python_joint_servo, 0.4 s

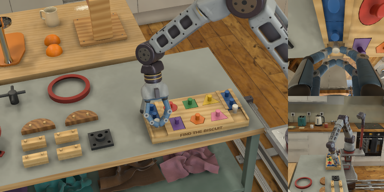R joints 33 33 102 21 57 137, 766 -215 65, 2 34 -94, -100 6 0, 15, tips 18 -16 146, 18 16 147, -18 6 143, -18 -7 143. Torso joints 383. Base. Camera 1068 931 1126, -17 -76 -62, -97 26 -5
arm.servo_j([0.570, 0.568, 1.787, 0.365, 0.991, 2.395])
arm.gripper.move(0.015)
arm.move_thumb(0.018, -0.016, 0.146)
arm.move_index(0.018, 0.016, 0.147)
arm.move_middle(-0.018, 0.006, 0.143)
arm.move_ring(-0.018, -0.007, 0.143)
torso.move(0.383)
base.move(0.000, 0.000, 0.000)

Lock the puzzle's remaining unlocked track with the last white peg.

arm.servo_j([0.570, 0.566, 1.787, 0.365, 0.993, 2.396])
arm.gripper.move(0.022)
arm.move_thumb(0.018, -0.020, 0.146)
arm.move_index(0.018, 0.020, 0.147)
arm.move_middle(-0.018, 0.010, 0.144)
arm.move_ring(-0.018, -0.011, 0.143)
